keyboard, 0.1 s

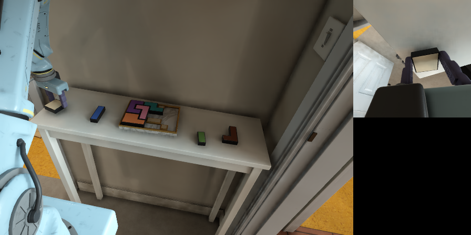R -404 472 622, 1 100 1, 90 0 -44, 50. Camera 1351, 6 64 77, 100 -9 0

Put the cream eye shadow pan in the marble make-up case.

> d4 r15 x4
